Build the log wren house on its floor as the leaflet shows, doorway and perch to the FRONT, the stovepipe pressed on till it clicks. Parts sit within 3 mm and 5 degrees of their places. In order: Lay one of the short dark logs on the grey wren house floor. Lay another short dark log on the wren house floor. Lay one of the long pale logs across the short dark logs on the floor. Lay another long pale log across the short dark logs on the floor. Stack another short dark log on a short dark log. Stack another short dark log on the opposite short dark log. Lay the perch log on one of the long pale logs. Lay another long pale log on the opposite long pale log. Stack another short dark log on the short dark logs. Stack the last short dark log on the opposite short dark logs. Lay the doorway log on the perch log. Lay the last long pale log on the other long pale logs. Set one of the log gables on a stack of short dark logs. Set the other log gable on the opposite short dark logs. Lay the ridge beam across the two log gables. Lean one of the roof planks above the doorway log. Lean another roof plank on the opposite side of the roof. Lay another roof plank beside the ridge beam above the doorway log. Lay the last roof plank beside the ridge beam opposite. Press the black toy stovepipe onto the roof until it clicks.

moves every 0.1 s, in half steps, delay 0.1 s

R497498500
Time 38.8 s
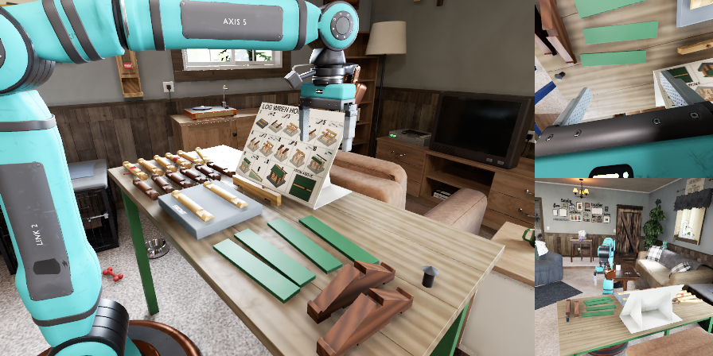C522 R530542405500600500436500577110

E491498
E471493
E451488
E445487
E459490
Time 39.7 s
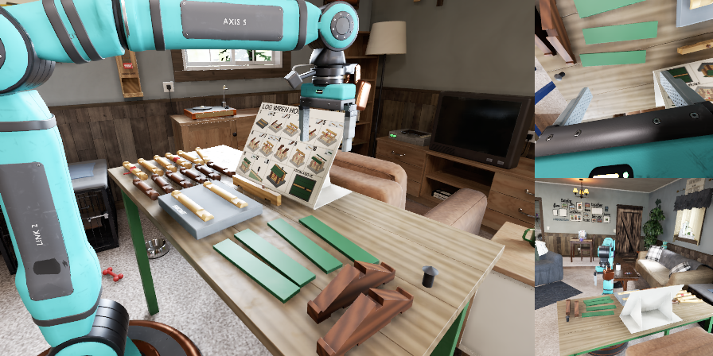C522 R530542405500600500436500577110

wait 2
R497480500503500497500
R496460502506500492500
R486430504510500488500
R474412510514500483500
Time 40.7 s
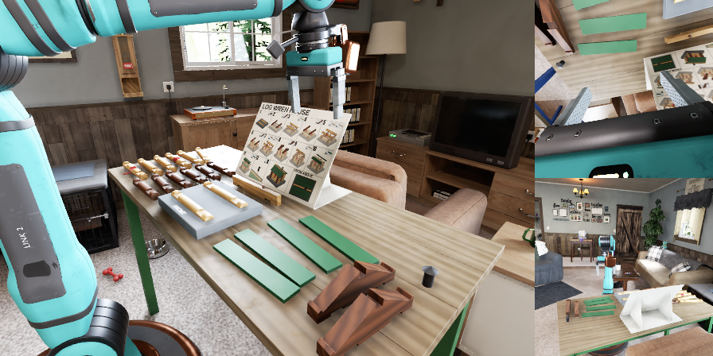C522 R522521409514598512436500577110

R410420527514500483500
R403426529513500485500
R399432528511500486500
R396436529511500486500
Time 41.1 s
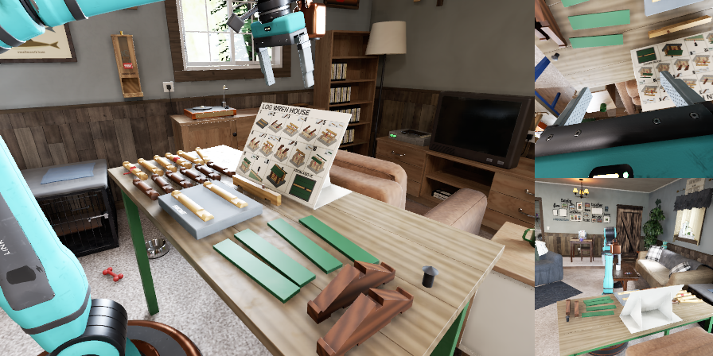C522 R506507414524595520436500577110

R393442529511500486500
R392444530512498489500
R391448529512498489500
R391450532510498490500
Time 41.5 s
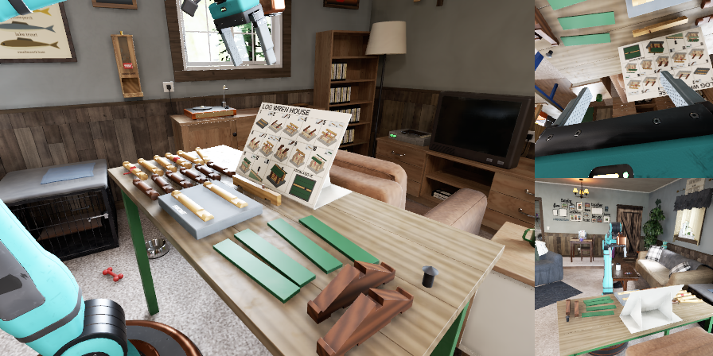C522 R487496419532591526436501577110

R389454530510500490500
R389456530510500491500
R395460527509500492500
R402464525506500492500
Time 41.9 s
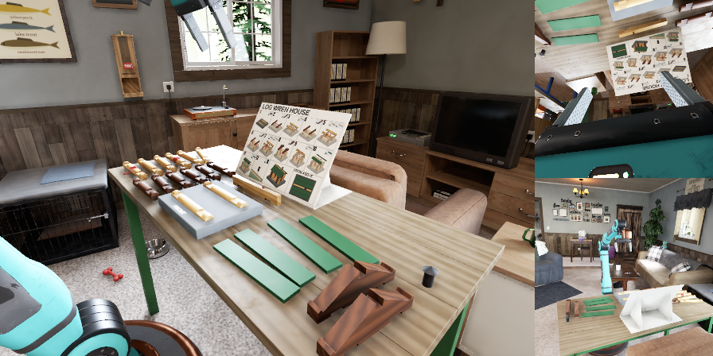C522 R467488425538587531436500577110

R410468524506500492500
R417472525507498495500
R424476523507498495500
R438482519
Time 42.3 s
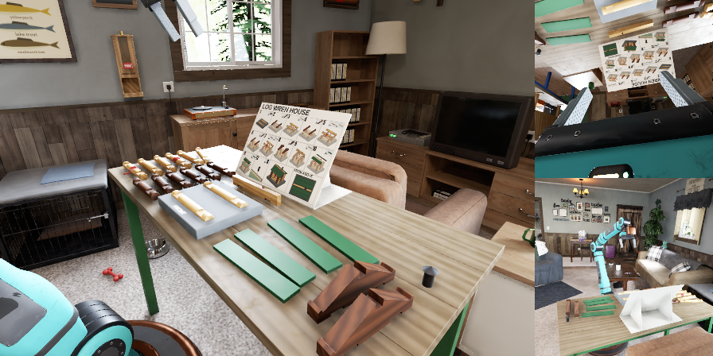C522 R451483429542584534436501577110

R454488514504500498500
R474492510
hold
R496498502
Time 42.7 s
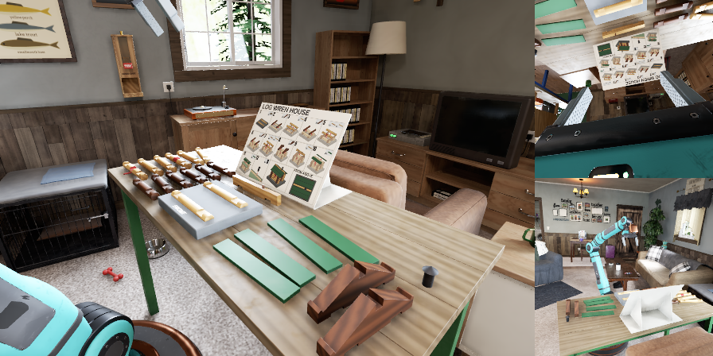C522 R444481432544582536437500577110

hold
hold
hold
R494502508499494502460
R486508517496488502460
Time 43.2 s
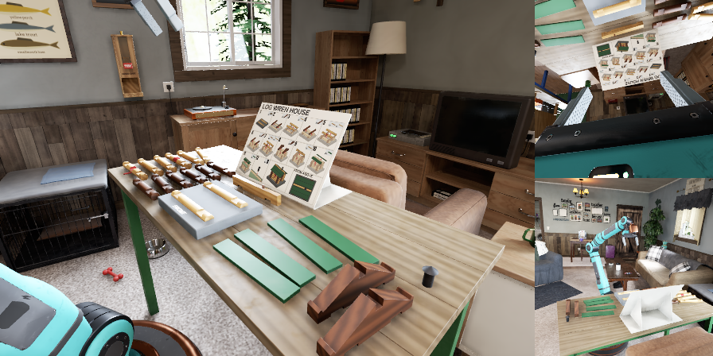C522 R443481432543583536436500577097

R477528530493478505460
R470548540491472508471
R463568548490466510500
R460578550488462511500
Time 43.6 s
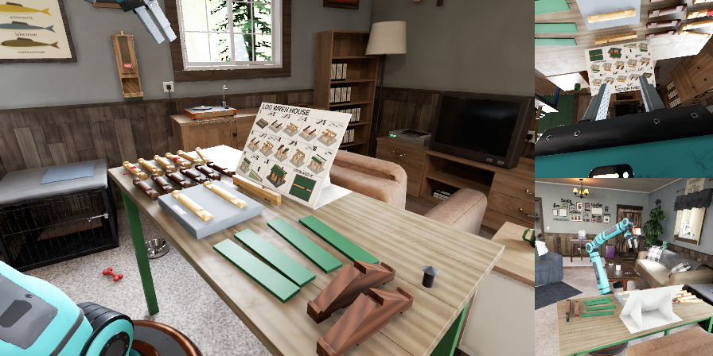C522 R439488438534586538424501566047

R458586549488460510500
R459590552487460510500
R458590552487460509500
R457592550486460508500
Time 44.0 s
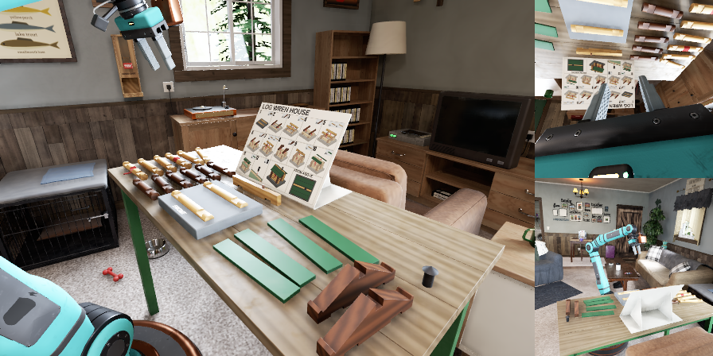C522 R431505448519591537411501545047

R458592550486458507500
R459594548485458506500
R460594548485460505500
R461594548485460504500
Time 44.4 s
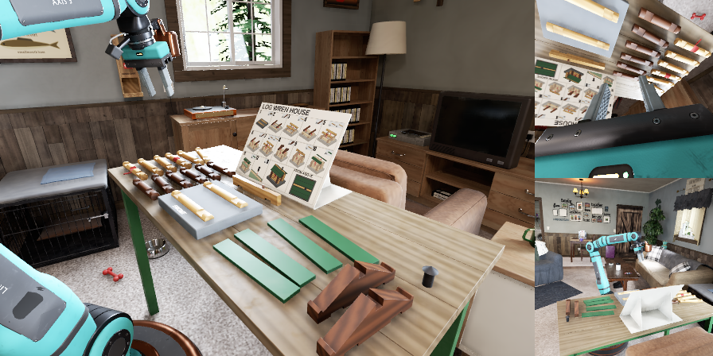C522 R424522457507595532402501520047

R461596549486460503500
R460598548484460502500
R461598545484460501500
R463598547484460500500
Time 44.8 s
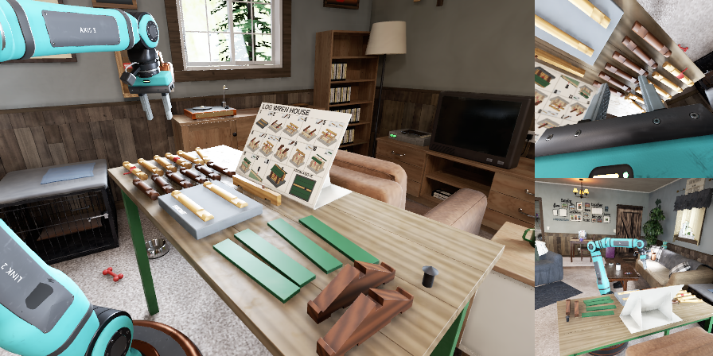C522 R417540466499597523400500495047

R464598546486460499500
R463598546486460498500
R463602546486462498500
R464602547485462494500
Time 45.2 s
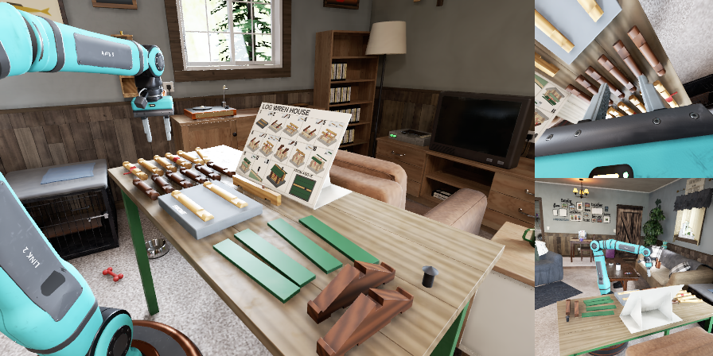C522 R411558475496599513405500470047

R465604546485462493500
R466604545488462493500
R469598539489466495500
R476586533491470495500
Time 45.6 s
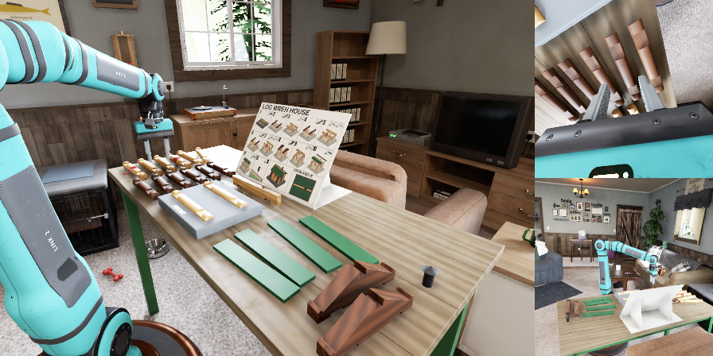C522 R405578483499600503414500449047

R485566521493480496500
R491550511497488498500
R495528504
R497514500
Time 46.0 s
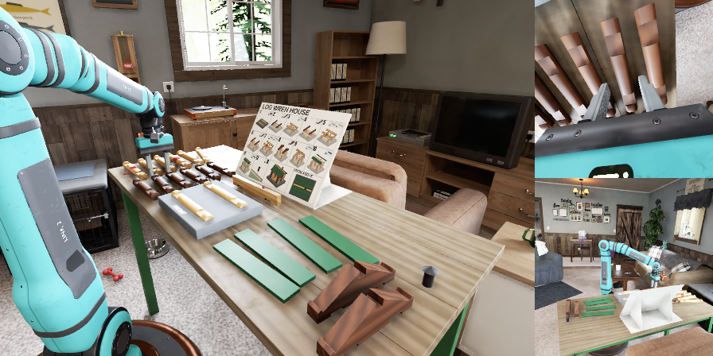C522 R403588486500600500420500440047

hold
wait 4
R500496497
R499494494
hold
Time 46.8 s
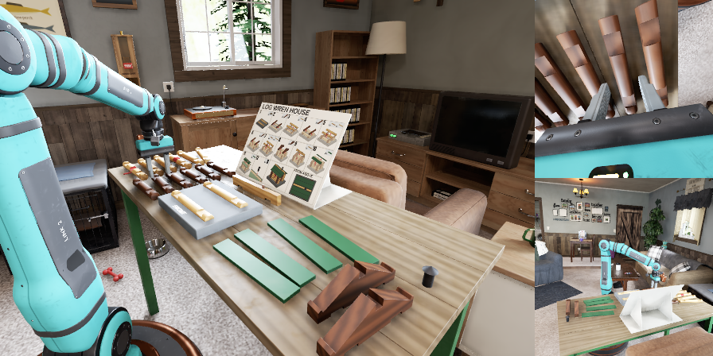C522 R403589486500600500420500441047

hold
hold
R501510498
R504522498500498500500
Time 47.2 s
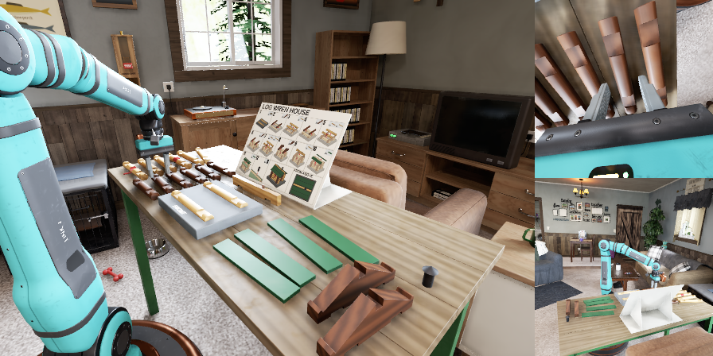C522 R403589486500600500420500441047

R504536498
R503544500
R501542498
R500532497
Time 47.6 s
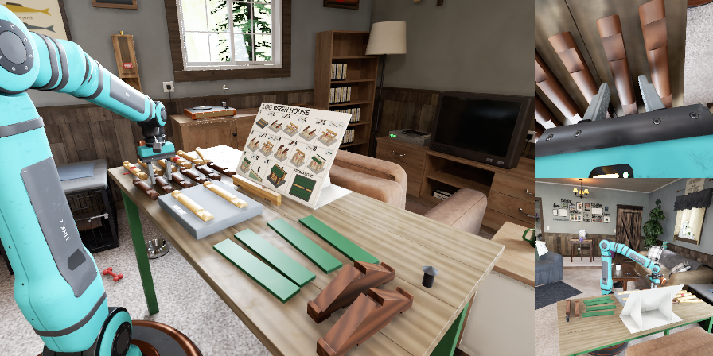C522 R403597486500600500420500440047

R500516497
R500506497
hold
hold
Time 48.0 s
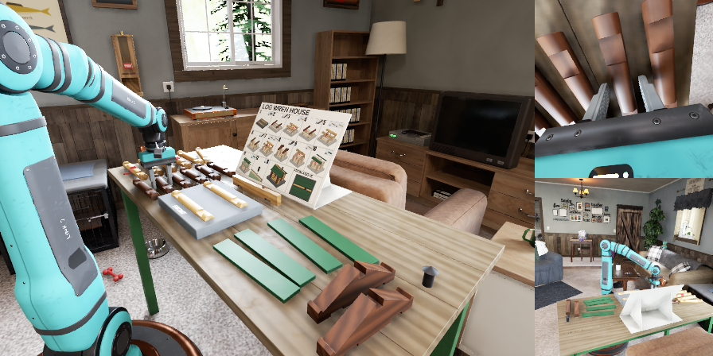C522 R403599486500600500420500440047

R500496497500500500479
hold
hold
hold
hold
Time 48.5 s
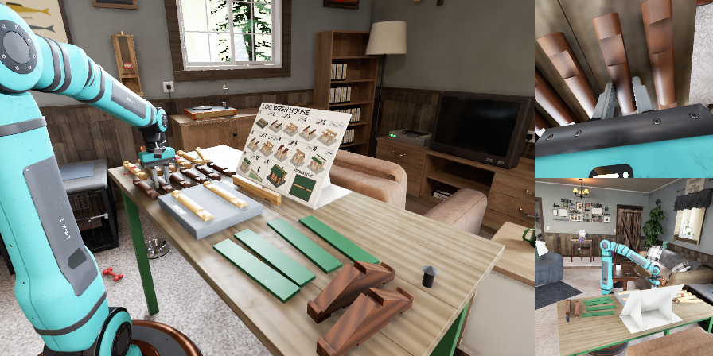C522 R403599486500600500420500440028

R500498497500500500497
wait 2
R501480498
R502462497500504500500
R511444488502514501500
R523440480500526500500
R532446472500536500500
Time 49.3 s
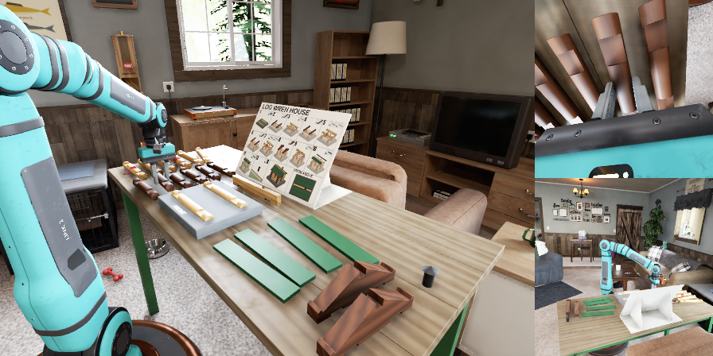C522 R404593485500600500417500444028

R536456471500542500500
R536466468500544500500
R538474467500544500500
R538478468501544498500
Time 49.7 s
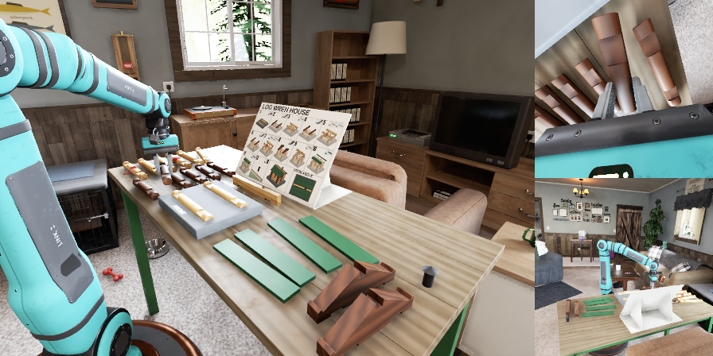C522 R411585480499600500406499467028

R539480468501542498500
R538482468500542498500
R538486468500544500500
R537488467500544500500
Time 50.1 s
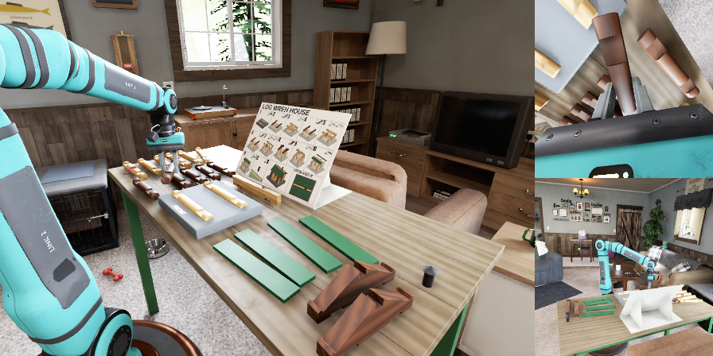C522 R418582474500600500400500494028

R537490469498544500500
R537490468498542498500
R536492468500542498500
R539494466500544498500
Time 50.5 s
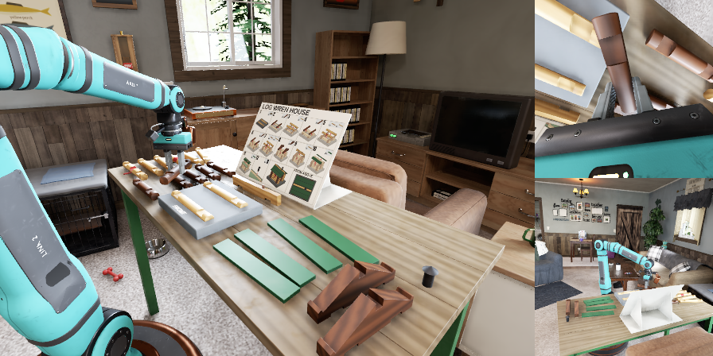C522 R424581470499600500402499518028

R537496468500544500500
R538498468500544500500
R537498469499542498500
R538500468499542498500
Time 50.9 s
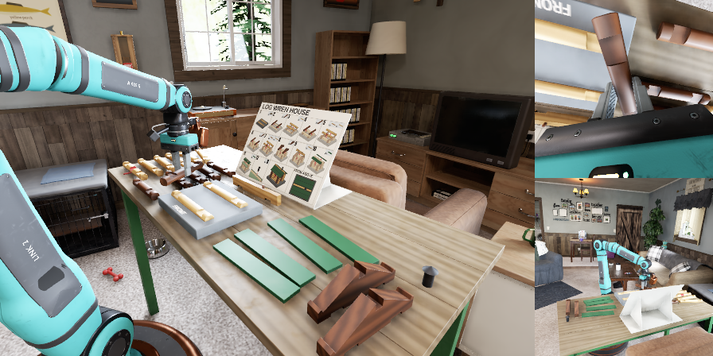C522 R432581463499600500412499548028

R537502469499542498500
R534508472500540500500
R529510475502536499500
R522514480500526497500
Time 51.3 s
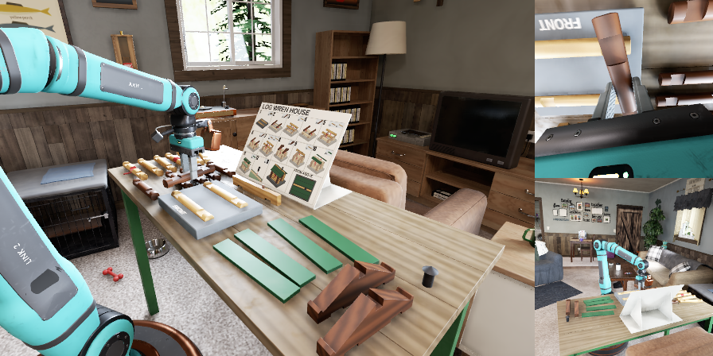C522 R439582458499600500428500569028

R516516484499518499500
R509518490499510499500
R504518495500506500500
hold
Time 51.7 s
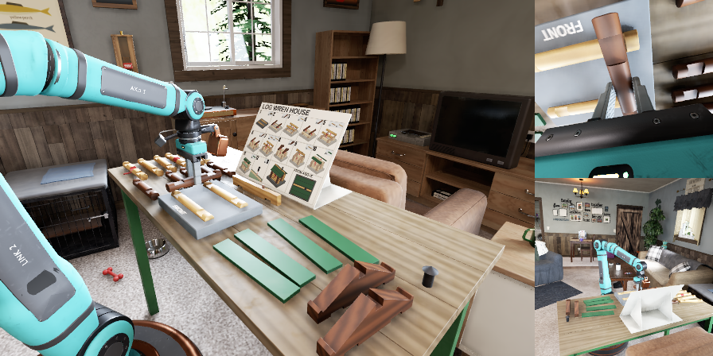C522 R441584456500600500435500576028

hold
hold
R498498499
hold
hold
hold
R498498499
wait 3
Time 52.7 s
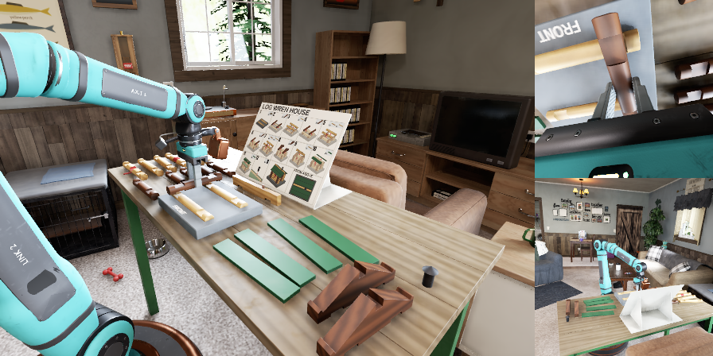C522 R441586456500600500436500577028

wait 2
R498500499
R497502500
R497506500500502500500
R497510500
R498512499
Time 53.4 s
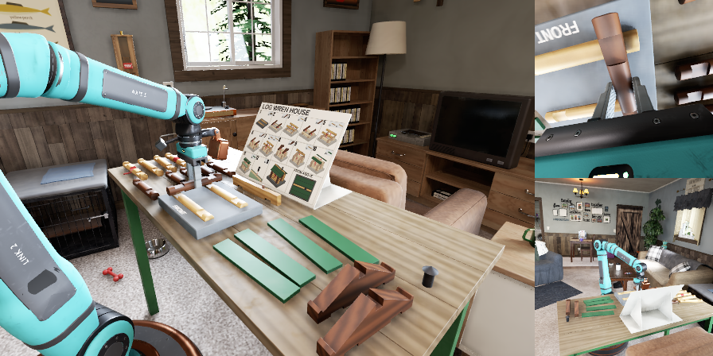C522 R441587456500600500437500577028

R498512499
R500510497
R500510497
R498510499
